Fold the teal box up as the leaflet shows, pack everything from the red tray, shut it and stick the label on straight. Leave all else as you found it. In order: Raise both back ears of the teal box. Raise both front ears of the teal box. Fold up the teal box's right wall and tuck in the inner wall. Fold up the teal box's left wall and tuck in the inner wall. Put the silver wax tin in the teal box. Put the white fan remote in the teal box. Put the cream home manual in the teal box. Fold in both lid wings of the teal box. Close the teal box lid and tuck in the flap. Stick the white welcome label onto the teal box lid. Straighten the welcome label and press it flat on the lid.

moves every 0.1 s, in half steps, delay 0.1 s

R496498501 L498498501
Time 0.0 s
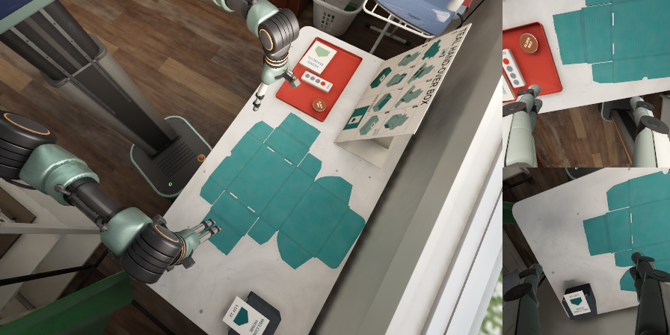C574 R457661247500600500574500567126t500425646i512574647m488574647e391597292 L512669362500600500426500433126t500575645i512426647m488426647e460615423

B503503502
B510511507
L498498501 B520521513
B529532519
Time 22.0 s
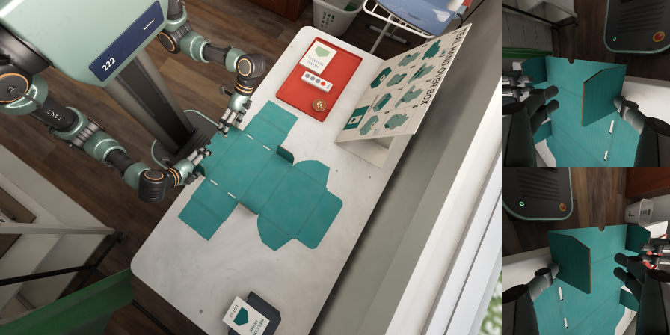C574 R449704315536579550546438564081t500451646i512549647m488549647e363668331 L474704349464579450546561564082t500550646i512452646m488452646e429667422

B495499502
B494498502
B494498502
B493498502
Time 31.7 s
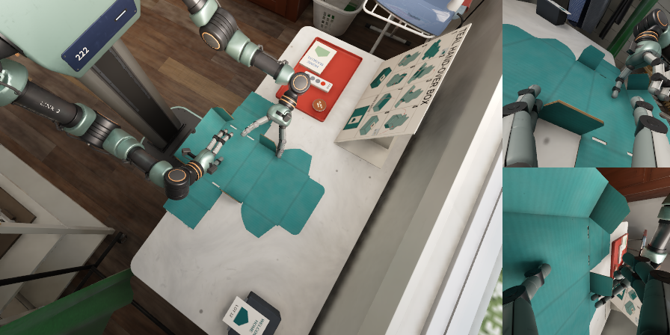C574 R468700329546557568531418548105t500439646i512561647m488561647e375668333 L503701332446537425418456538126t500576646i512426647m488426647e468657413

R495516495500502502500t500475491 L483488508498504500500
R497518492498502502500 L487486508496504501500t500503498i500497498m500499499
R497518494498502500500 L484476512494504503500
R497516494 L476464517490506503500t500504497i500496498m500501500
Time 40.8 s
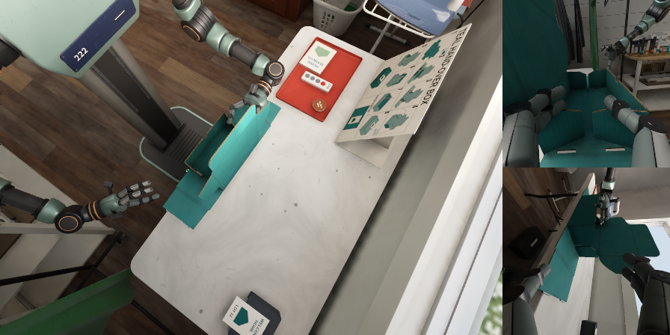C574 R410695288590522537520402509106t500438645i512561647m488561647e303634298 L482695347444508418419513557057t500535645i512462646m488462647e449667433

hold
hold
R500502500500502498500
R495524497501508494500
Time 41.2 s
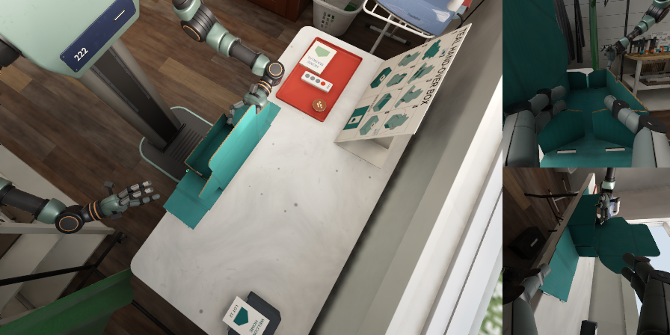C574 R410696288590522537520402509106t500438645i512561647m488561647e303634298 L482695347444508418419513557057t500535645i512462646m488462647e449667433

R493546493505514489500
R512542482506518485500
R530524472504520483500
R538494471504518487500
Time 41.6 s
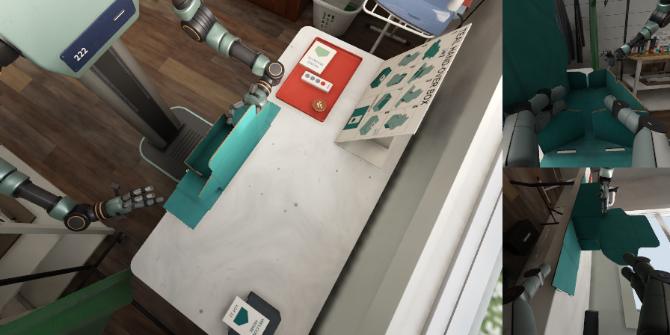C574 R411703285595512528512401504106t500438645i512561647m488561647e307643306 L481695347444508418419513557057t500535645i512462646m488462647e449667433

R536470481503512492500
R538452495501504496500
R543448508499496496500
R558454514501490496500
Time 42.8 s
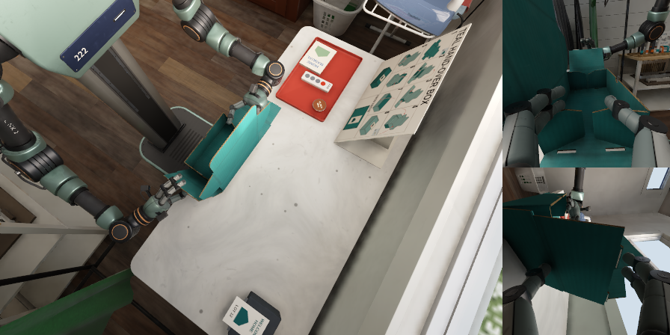C574 R443686294578490562492400494105t500438646i512561647m488561647e338662306 L482695347444508418419513557058t500536645i512462646m488461647e449667433

R523498517505460495500t500508501i500494501m500494501
R514504512502474498500t500509501i500494501m500494501
R507506507500486500500t500508500i500495500m500495500
R503510504498494500500t500507500i500495500m500495500
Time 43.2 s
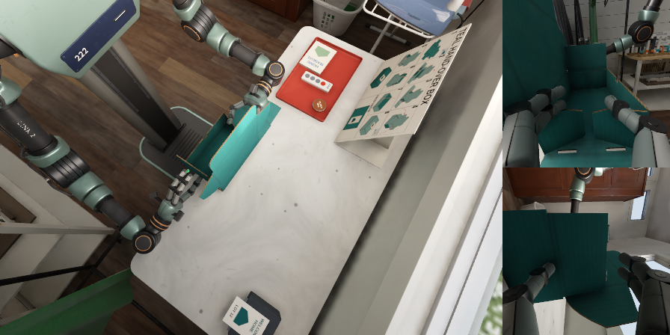C574 R447685297559485579491401488092t500445647i512554648m488554648e359664302 L482695347444508418419513557057t500536645i512462646m488462647e449667433

R500512502498496502500t500507500i500494500m500494500
R503512504498498502500t500508500i500493500m500493500
R503512504495498505500t500508499i500492499m500492499
R505514507483500510500t500509499i500491499m500491499
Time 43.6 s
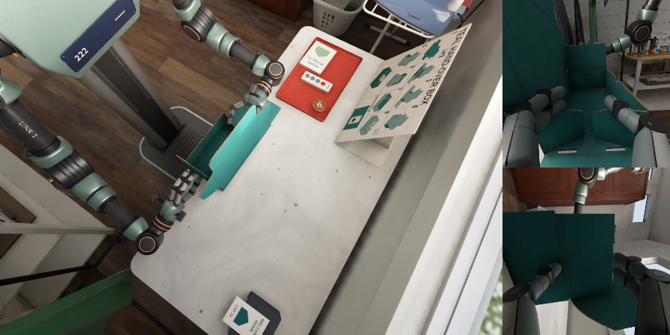C574 R447688297557487581493401489075t500455646i512547647m488547647e362663301 L482695347444508418419513557057t500536645i512462646m488462647e449667433

R510514513472500518500t500510498i500490499m500490499
R513516520459500528500t500493500i500503500m500503500
R515516522452500535500t500491500i500504500m500504500
R515516522447500538500i500504500
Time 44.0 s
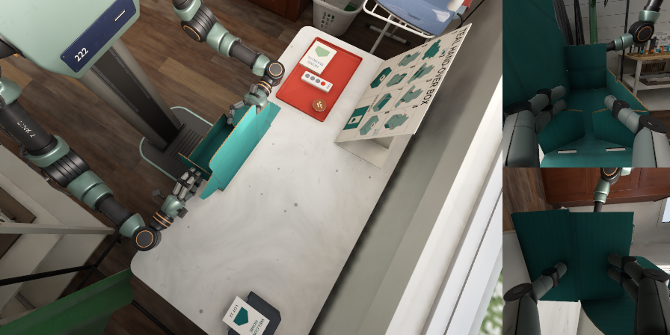C574 R449692300556514581508401512066t500459646i512542647m488542647e358664302 L482695347444508418419513557057t500536645i512462646m488462647e449667433

R515516522448500535500t500501500i500498500m500499500
R513518518454500532500m500497500
R510518515456500530500t500504500i500495500m500496500
R508518511459500528500t500504500i500495500m500495500
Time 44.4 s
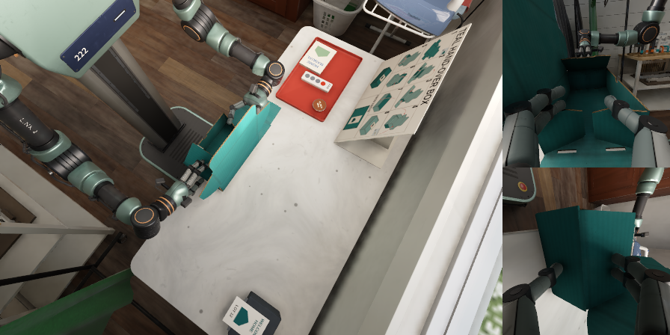C574 R452696304548555569531416545071t500457646i512545647m488545646e358666308 L482695347444508418419513557057t500536645i512462646m488462647e449667433

R508520511461500527500t500505500i500495500m500495500
R507520509463500525500t500502500i500498500m500498500
R507518507467500525500t500504499i500497500m500496500
R505520505469500522500t500506499i500495500m500495500
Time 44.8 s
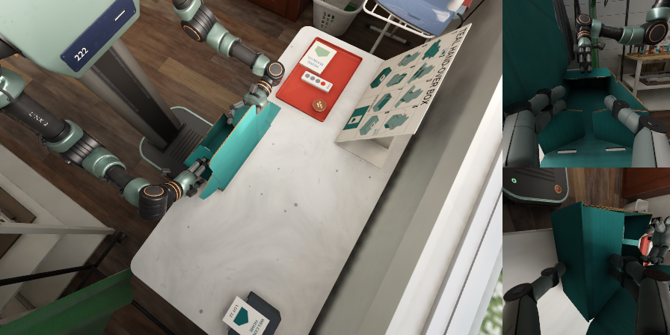C574 R453700305536579550545438565064t500461645i512541646m488541646e366668317 L482695347444508418419513557057t500536645i512462646m488462647e449667433

R503520506470500520500
R501518504474500518500t500505500i500494500m500495500
R500516502480500515500t500504500i500495500m500495500
R500514500485500512500t500504500i500495500m500495500
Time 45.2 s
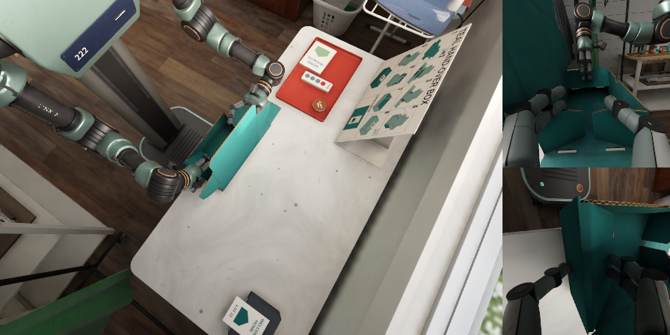C574 R453704306524591534552458575053t500467645i512537646m488537646e374668329 L482695347444508418419513557057t500535645i512462646m488462647e449667433

R500512498489498512500t500504500i500495500m500495500
R497510496493498509500t500504500i500495500m500495500
R499510496497498506500t500504500i500495500m500495500
R497510496499500504500t500504500i500494500m500494500
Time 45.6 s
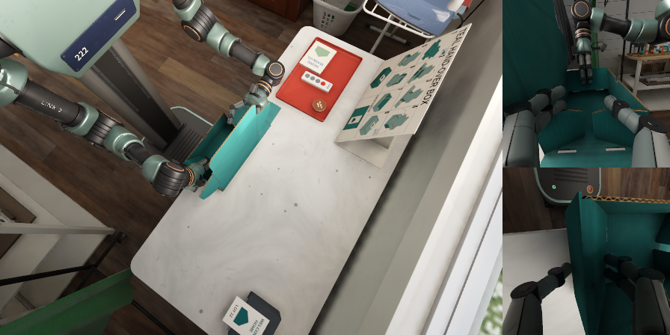C574 R453706305518594528554467577044t500472645i512533646m488533646e379668333 L482695347444508418419513557057t500535645i512462646m488462647e449667433

R497508496t500505499i500494499m500493499
R497506496498500502500t500506499i500493499m500493499
R497506496t500507499i500493499m500493499
R497506496498500502500t500506499i500493499m500493499
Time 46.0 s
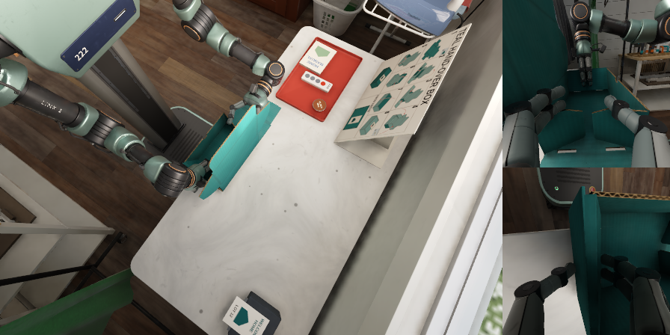C574 R452708305516595528554468578033t500477644i512527646m488527646e379668333 L482695347444508418419513557057t500535645i512462646m488462647e449667433

R495504495498500502500t500507499i500492499m500492499
R497502494496500501500t500507499i500492499m500492499
R497502496496500499500t500507498i500492498m500492498
R498500498t500508498i500491498m500491498
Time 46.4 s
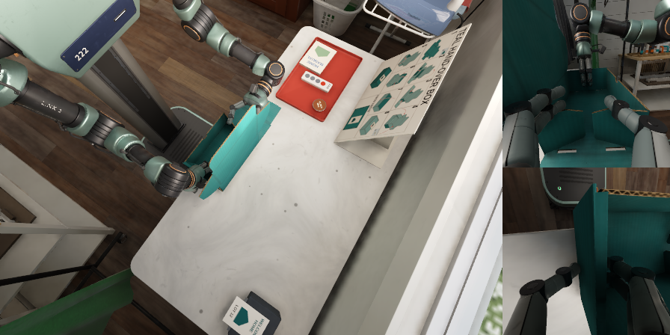C574 R451709304515595526555470578020t500484643i512521645m488521645e379668333 L482695347444508418419513557057t500535645i512462646m488462647e449667433

Rt500508497i500492498m500492498
Rt500509498i500493499m500493499
Rt500509497i500493499m500493499
R500496502500502498500t500510496
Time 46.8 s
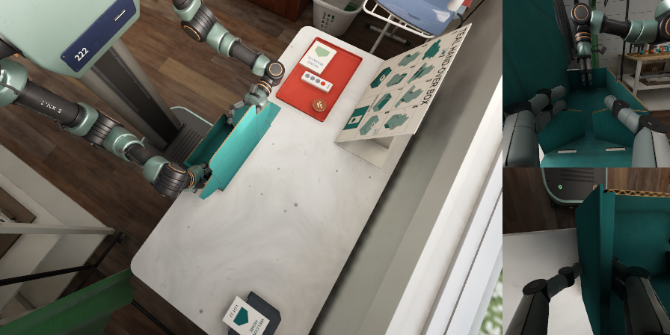C574 R451709303515596525554471579010t500488643i512515645m488515644e378668333 L482695347444508418419513557057t500536645i512462646m488462647e449667433

R500496500499502496500t500512495i500492498m500492498
R500496500507500491500t500513495i500493498m500493498
R500496498516500488500t500514495i500493498m500493498
R497494496520500485500t500515493i500492497m500492497
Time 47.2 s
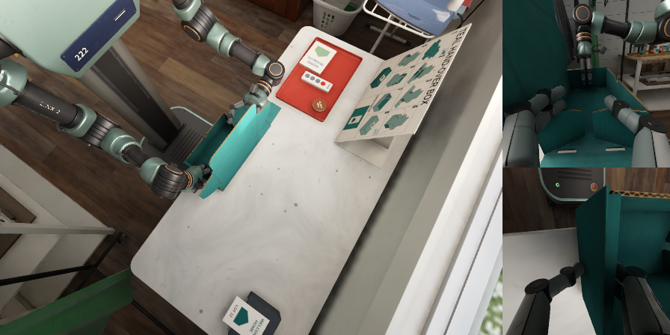C574 R451709303519594528554466577006t500489643i512512645m488512645e376668332 L482695347444508418419513557057t500536645i512462646m488462647e449667433

R498494498518500487500t500515493i500489496m500489496
R500496500511500492500t500516492i500487495m500487495
Rm500486494
Rt500517492i500485494m500485494
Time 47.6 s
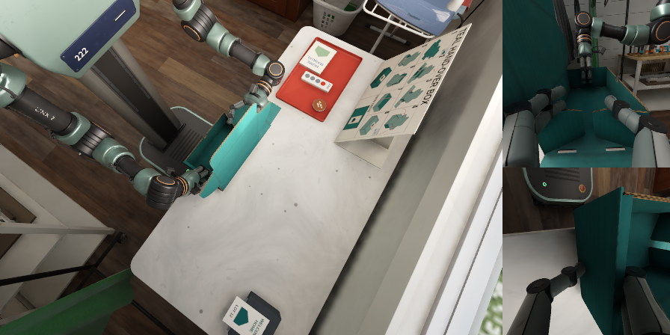C574 R451708303526589537551455573005t500491643i512513646m488513646e371669325 L482695347444508418419513557057t500536645i512462646m488462647e449667433

Rt500518491m500485493
hold
R502506502t500516492i500486494m500486494
R503514504t500513494i500488495m500488495
R503518504500500500500t500512495i500490496m500489496
R503520504t500510496m500490496
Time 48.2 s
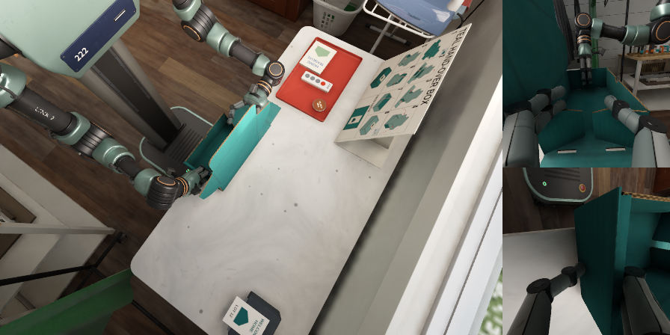C574 R451709303526589537551455573005t500491643i512513646m488513646e371669325 L482695347444508418419513557057t500536645i512462646m488462647e449667433

R503528504t500509496i500491496m500491496
R503534504500500502500m500491497
R503538506t500507498i500491497
R503542506m500490497
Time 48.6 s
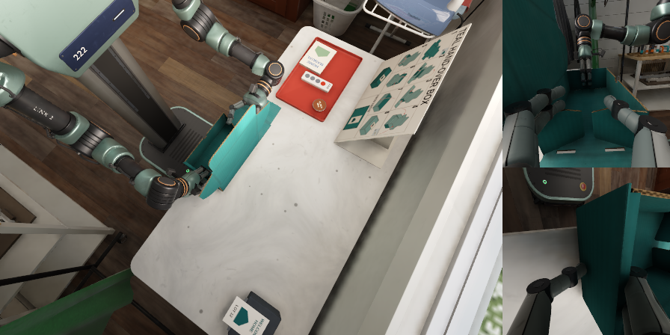C574 R451711302526590536551455574004t500493641i512515646m488514646e371669325 L481695347444508418419513557057t500535645i512462646m488461647e449667433

Rt500505500
hold
hold
R503540508502500502500t500504500i500490497m500490497
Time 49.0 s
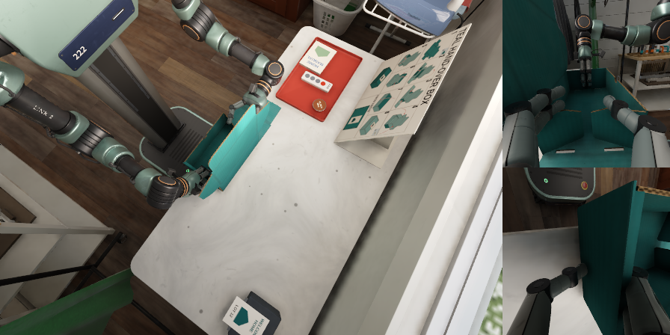C574 R451711302526590535551456574004t500494640i512515646m488515646e371669325 L481695348444508418419513557056t500534645i512462646m488460647e449667433

R503534508
R503522508
R503512506506500501500
R503500506
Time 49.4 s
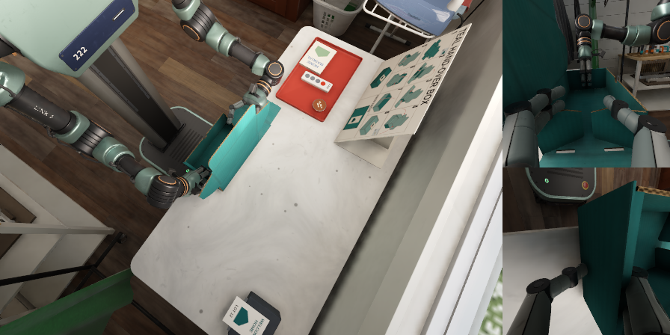C574 R451711302526590534551457575004t500494640i512515646m488515646e371669326 L481695347444508418419513557056t500534645i512462646m488460647e449667433

hold
R503512506
R503526506502500500500i500492497m500492497
R503536506
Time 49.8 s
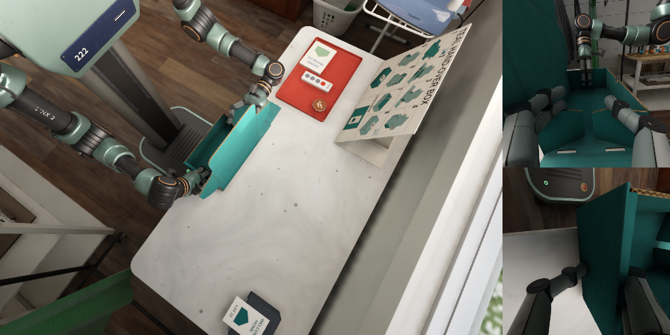C574 R451711302525590536551456574004t500493641i512514646m488514646e371669325 L482695347444508418419513557057t500535645i512462646m488462647e449667433

R503546506
R503558506m500491497
R503562506
hold
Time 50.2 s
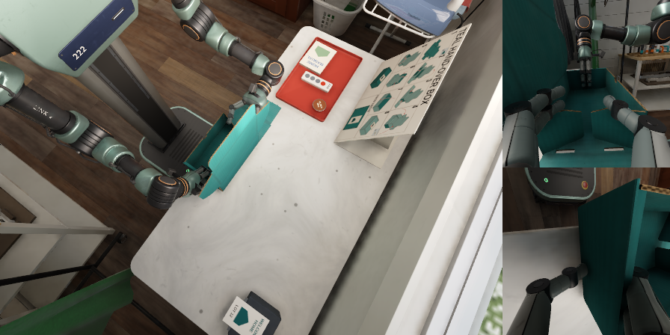C574 R451712302526590535550457575004t500495639i512516646m488516646e371668325 L481695348444508418419513557056t500534645i512462646m488460647e449666433

R507504495500500502500 L507504495500500502500
hold
hold
hold
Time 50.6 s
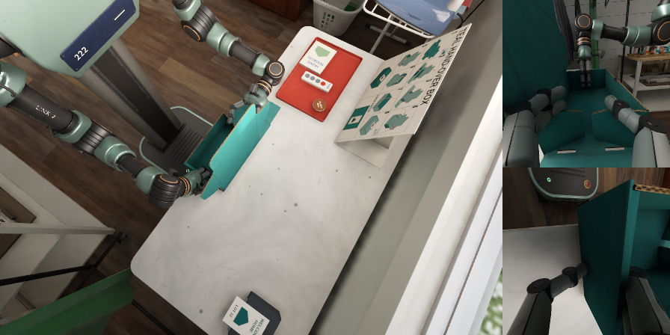C574 R452711301525591533551459576004t500494641i512515646m488515646e372669326 L482695347444508418419513557058t500537645i512462646m488462647e449667433

hold
L498506500502500500500
hold
hold
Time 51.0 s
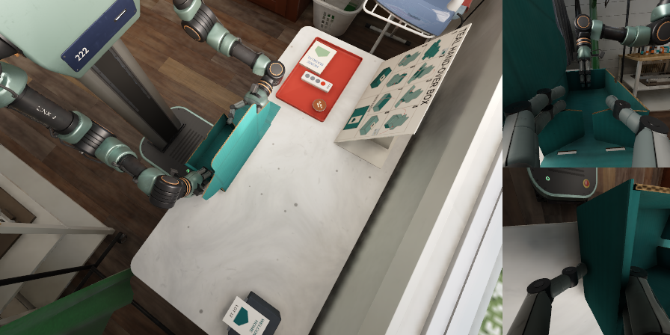C574 R452711301525591533551458575004t500494641i512515646m488515646e372669326 L482695347444508418419513557059t500538645i512462646m488462647e449667433

hold
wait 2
R491498505506500499500t500506498 L496496503
R489488510510500499500t500507498i500490497m500489496 L496484503
R489480512510502497500t500508497 L496476503
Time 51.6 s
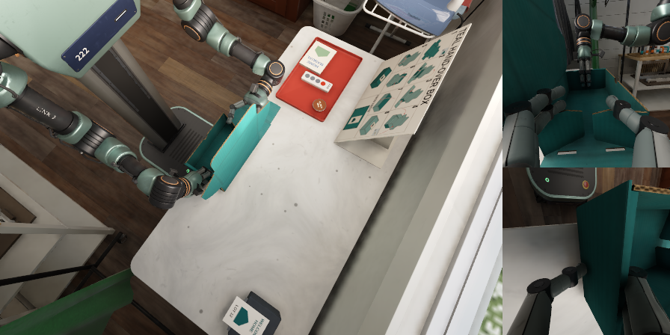C574 R452711302525590535551457575005t500493641i512515646m488515646e372669326 L482694347444509418419513557060t500538645i512462646m488462647e448667433

R489476512508502497500m500490496 L494474503
R489484510 L491482505
R491492507504496497500 L489492508
R491498505 L487496508
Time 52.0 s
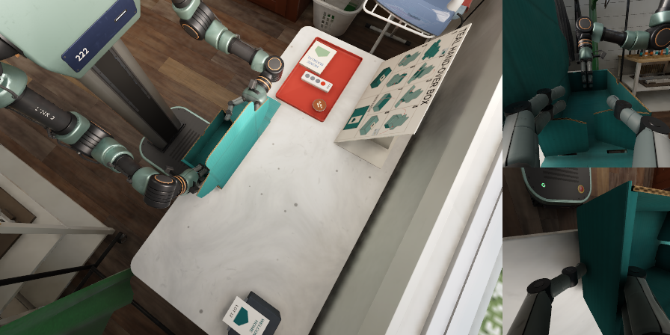C574 R450707304526589537551454573005t500493642i512514646m488514646e370669326 L481690348444509418419512557061t500539645i512462646m488462647e447667436

R491498505502496500500t500506497i500493497m500493497 L487496508
Rt500502499i500498499m500498499 L491498505
Rt500499500i500501500m500501500 L494500503
Rt500498500i500502500m500502500 Lt500501500m500499500
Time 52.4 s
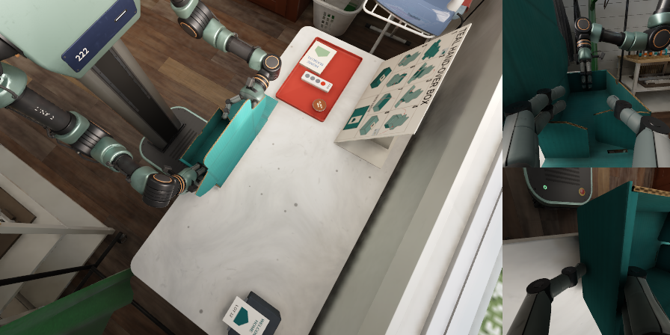C574 R449707305525589538549454574006t500492642i512515647m488515646e369669326 L479689349444509418419512557061t500540645i512462646m488462647e445667438

Rt500497500i500503500m500503500
Rt500497500i500504500m500504500
Rt500493502i500504500m500504500
Rt500492503m500502500
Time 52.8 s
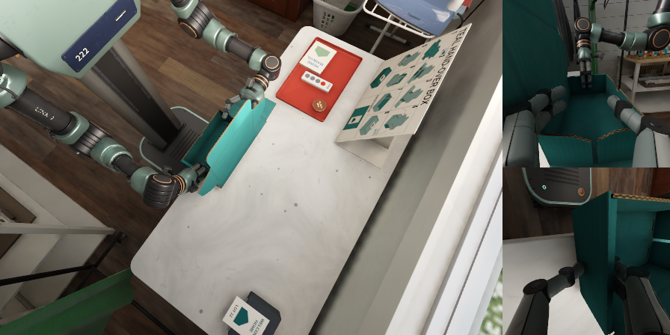C574 R449707304525589539549454574014t500488642i512519647m488519647e369669326 L479689349444509418419512557062t500540645i512462646m488461647e445667438

Rt500493502m500501500
hold
R498496500502500498500t500494501i500503500m500504500 L499498504t500504500i500495500m500496500
R498474498505500495500t500494501i500504500m500505500 L505492522t500512500i500487500m500487500
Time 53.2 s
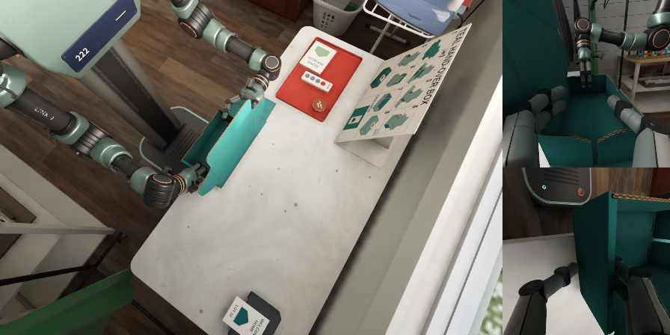C574 R449707304525589539549454574024t500480645i512521647m488520647e369669326 L479689349444509418419512557062t500540645i512461646m488461647e445667438

R495448497509502495500m500504500 L514488543500500498500t500519500i500480500m500480500
R495428497516510498500t500493500i500506500m500506500 L520488560496498488500t500517500i500483500m500482500
R498418500521520503500 L522494572493496475500
R505422509529540518500 L514496575491492461500
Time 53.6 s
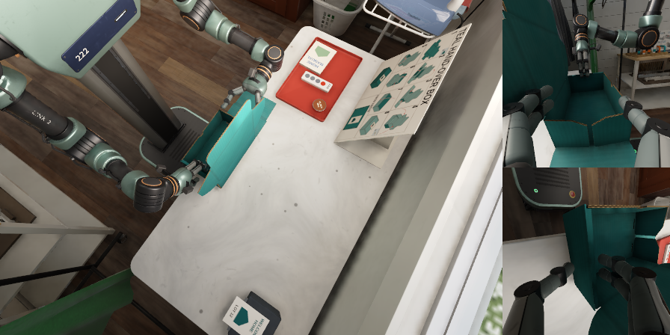C574 R448696304529584545552446567037t500472646i512526647m488527647e367669320 L482687359445511417419518556101t500559645i512442647m488441647e447666445

R513438522535560532500 L505496568487490449500i500498500
R526466541538572541500 L493494566486490443500
R534496554538574543500 L487494564486490441500
R534526554538572543500 L483496565486490443500
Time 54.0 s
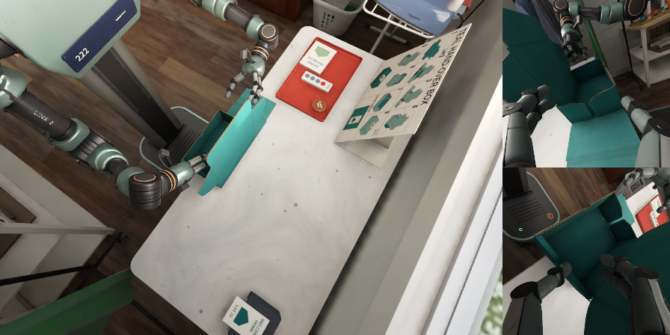C574 R452685310531580552584451524042t500470645i512529647m488529647e371668319 L483687373457522412428551548105t500561645i512439647m488439647e445659466

R531546548538572543500 L481496565486490441500
R526558543536570540500 L480496563486490441500
R523562537531560534500 L480498559486490443500
R519564534525534519500 L483508557486488443500
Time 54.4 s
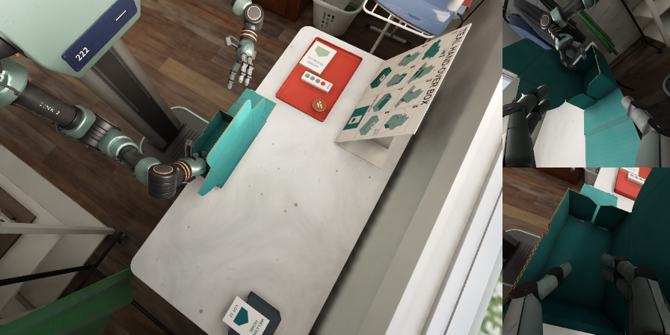C574 R459695320535575556593480468042t500470645i512529647m488529647e375668331 L480687386474527407453581537106t500562645i512439647m488439647e442642489

R520564532519510506500 L489520552486490443500
R513554522512500498500 L497532537487490447500
R508542513506498497500 L501540520489492451500
R501534506 L501534508491494463500
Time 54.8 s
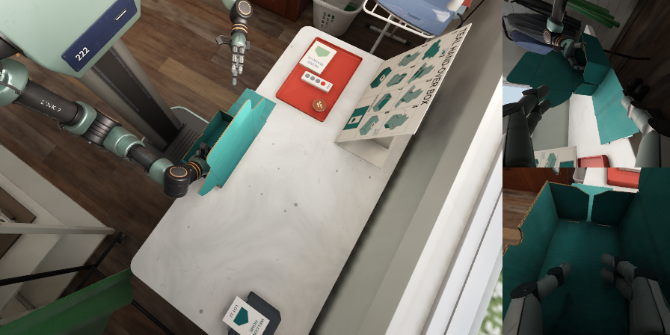C574 R463708326537570561590490458042t500470645i512529647m488529647e376668334 L479692396492525403485595526106t500562645i512439647m488439647e439630498

R501530504 L502524502495496475500
R500518500 L500512500
R496510501 L498504500499500496500
R496510501 L500500498
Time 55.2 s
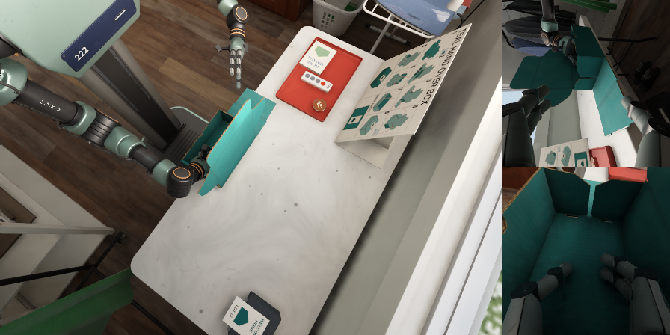C574 R464712327537570561590488458041t500470645i512529647m488528646e376668334 L480696397498522403500597522106t500562645i512439647m488439647e432636495

Rm500502501
hold
hold
L493520509494492499500
Rm500503502 L492540515490484497500
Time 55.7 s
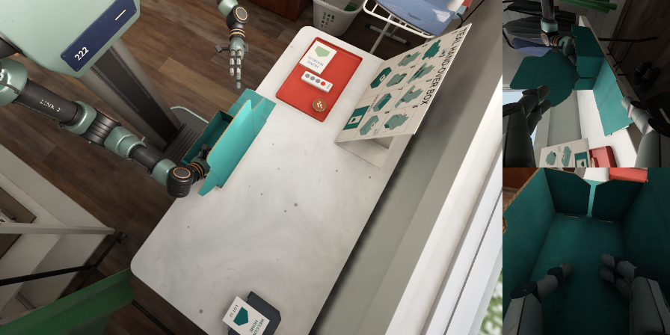C574 R464712327537570561590488458041t500470645i512529647m488528646e376668335 L480697397498522403500597522106t500562645i512439647m488439647e432637495

L513538504486480498500
L536522485486482498500
Rm500503502 L549504475488482500500
Rm500504502 L547488471488484500500
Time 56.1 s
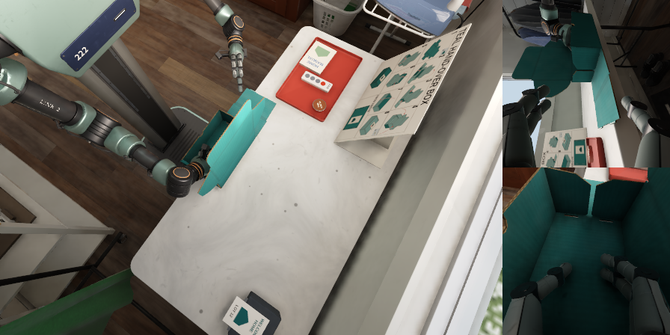C574 R464712327538570561590488458041t500470645i512529647m488528646e376668335 L483703397511512401500599512106t500562645i512439647m488439647e425645488

L528462472492490499500
Rt500500501 L506442471
Rm500505502 L498444458498506500500
L500458439496514499500
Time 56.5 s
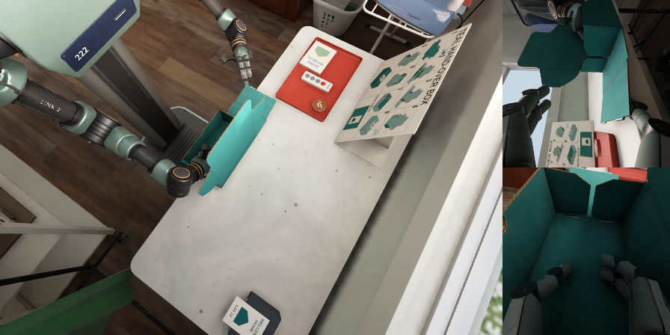C574 R464712327538570561590488458041t500470645i512529647m488528646e376668335 L489697392518507402499600507106t500562645i512439647m488439647e425647486

Rm500505502 L502470425492518499500
L498480424492522499500t500499501
Rm500506502 L492484424490528499500
L488484427488536502500t500498501
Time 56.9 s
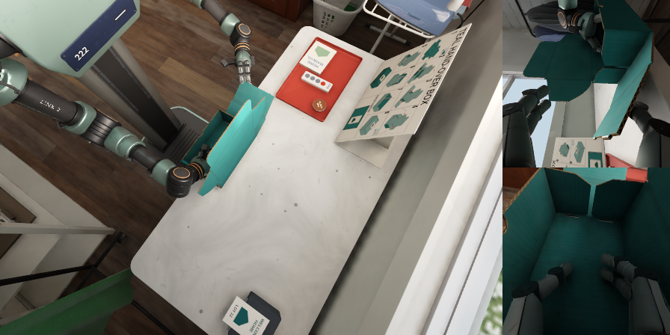C574 R464711327537570561590488459041t500470646i512529647m488528647e376668335 L489690378506502400500600502107t500563645i512439647m488439647e427654478

L490478439484548502500
Rt500499500 L491474451482556504500
L490480459482558504500t500495501i500503501m500503501
Rm500507502 L489492463487552506500t500492501i500506501m500505501
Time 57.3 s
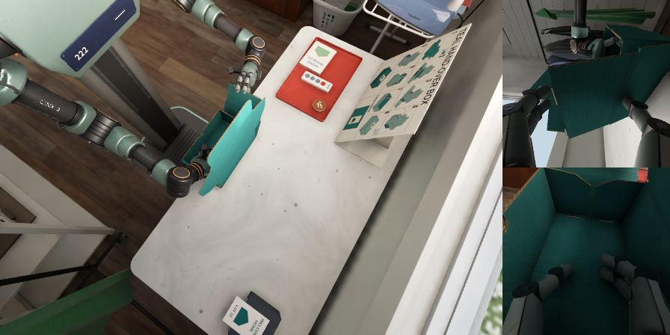C574 R464711327538570561590488458041t500470646i512529647m488528647e376668335 L486685365474491404498600492107t500563646i512439647m488439647e437663460

Rt500499500 L492500473492538503500t500491501i500506501m500505501
Rt500499500 L496506488498518500500t500492501i500505501m500505501
Rt500500499 L497510496502508498500t500493500i500505500m500505500
Rm500508502 L495510497502504500500t500493500i500505500m500505500
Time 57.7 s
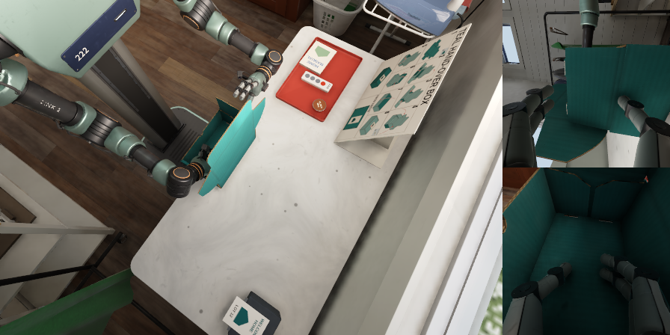C574 R464711327538570561590488458041t500470646i512529647m488527647e376668335 L484685361450485415493599487094t500556646i512445648m488444648e447666445

L497512496502504500500t500493500i500506500m500506500
Rm500509501 L497512496504502497500t500492500i500507500m500507500
L497512496507500495500t500492499i500508499m500508499
L495514495513500492500t500492499i500508499m500508499
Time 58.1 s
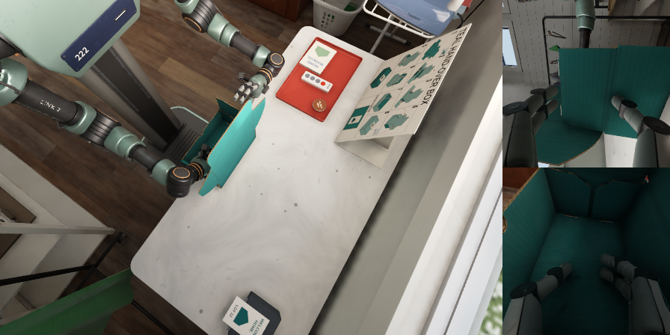C574 R464712327538570561590488458041t500470645i512529647m488528646e376668335 L484687360447487416493599489077t500546646i512452648m488451648e449666443

Rt500500501m500509502 L490514487528500482500t500491499i500509499m500509499
L487514480543500474500t500492499i500508499m500509499
L485514478552500467500t500511500i500495500m500496500
L485518478552500467500t500511501i500497500m500497500
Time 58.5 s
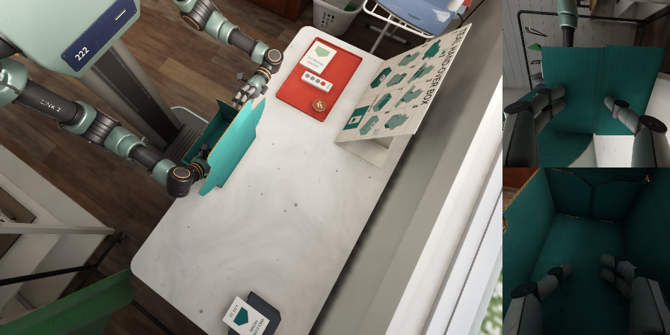C574 R464712327537570561590488459041t500471645i512529647m488529646e376668335 L482691358447510416505599508055t500534645i512462646m488461647e446666445

R498506498m500509503 L487518478550500469500t500510500i500495500m500495500
R495500497 L487516480546500470500t500499500i500501500m500500499
R495494497t500499500 L490516483545500472500i500502500m500502500
R495490497 L492518487541500474500t500496500i500504500m500504500
